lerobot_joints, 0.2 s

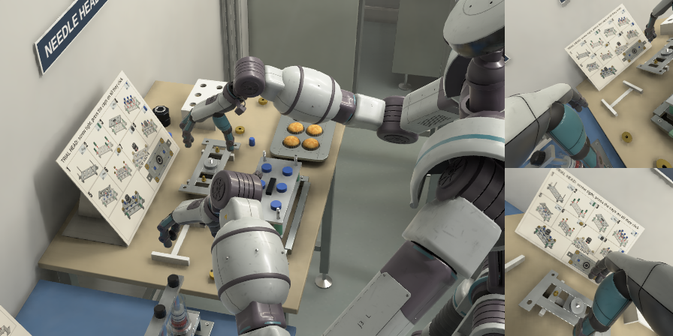R joints 40 31 -21 100 29 -79 18, 744 -248 112, 1 0 -100, 99 13 1, 100, tips 21 -2 153, 30 118 154, 6 118 154. L joints 45 48 -43 127 33 -87 51, 588 174 164, 0 1 -100, -100 7 0, 119, tips 22 14 152, 30 -130 153, 6 -130 155. Torso joints 554. Base. Camera 41 1201 1349, 28 -72 -64, -94 -35 -3
{"right_j1.pos": 39.7, "right_j2.pos": 30.8, "right_j3.pos": -21.4, "right_j4.pos": 100.5, "right_j5.pos": 29.4, "right_j6.pos": -79.4, "right_j7.pos": 17.6, "right_grip.pos": 84, "right_thumb_x.pos": 21.1, "right_thumb_y.pos": -2.1, "right_thumb_z.pos": 153.4, "right_index_x.pos": 29.7, "right_index_y.pos": 118.0, "right_index_z.pos": 154.3, "right_middle_x.pos": 5.5, "right_middle_y.pos": 118.4, "right_middle_z.pos": 154.2, "left_j1.pos": 45.3, "left_j2.pos": 47.9, "left_j3.pos": -43.2, "left_j4.pos": 127.0, "left_j5.pos": 32.6, "left_j6.pos": -87.0, "left_j7.pos": 50.7, "left_grip.pos": 100, "left_thumb_x.pos": 22.0, "left_thumb_y.pos": 14.1, "left_thumb_z.pos": 151.8, "left_index_x.pos": 29.7, "left_index_y.pos": -130.1, "left_index_z.pos": 153.0, "left_middle_x.pos": 5.8, "left_middle_y.pos": -130.5, "left_middle_z.pos": 155.0, "t1.pos": 554.2, "forward.pos": 0.0, "left.pos": 0.0, "turn_left.pos": 0.0}

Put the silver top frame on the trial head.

{"right_j1.pos": 39.4, "right_j2.pos": 30.7, "right_j3.pos": -21.5, "right_j4.pos": 100.2, "right_j5.pos": 29.3, "right_j6.pos": -79.0, "right_j7.pos": 17.5, "right_grip.pos": 84, "right_thumb_x.pos": 21.1, "right_thumb_y.pos": -1.8, "right_thumb_z.pos": 153.2, "right_index_x.pos": 29.7, "right_index_y.pos": 118.0, "right_index_z.pos": 154.3, "right_middle_x.pos": 5.5, "right_middle_y.pos": 118.4, "right_middle_z.pos": 154.1, "left_j1.pos": 45.3, "left_j2.pos": 47.9, "left_j3.pos": -43.2, "left_j4.pos": 127.0, "left_j5.pos": 32.6, "left_j6.pos": -87.0, "left_j7.pos": 50.7, "left_grip.pos": 100, "left_thumb_x.pos": 22.0, "left_thumb_y.pos": 14.2, "left_thumb_z.pos": 151.9, "left_index_x.pos": 30.1, "left_index_y.pos": -130.0, "left_index_z.pos": 154.0, "left_middle_x.pos": 5.9, "left_middle_y.pos": -131.2, "left_middle_z.pos": 154.9, "t1.pos": 554.2, "forward.pos": 0.0, "left.pos": -0.1, "turn_left.pos": 0.0}
